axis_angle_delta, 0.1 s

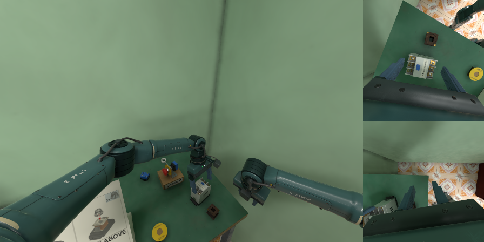R 509 -158 921, 25 -17 -95, -57 -82 -1, 44. L 539 30 907, -14 -20 -97, -82 57 0, 95. Base. Camera 118 23 1449, 86 21 -47, 24 -97 0

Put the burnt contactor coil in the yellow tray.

right position: 0.0 0.0 0.0
left position: -2.6 -2.7 -0.7; rotation: 0.86 -0.51 0.00 1.4; gripper: 5.8
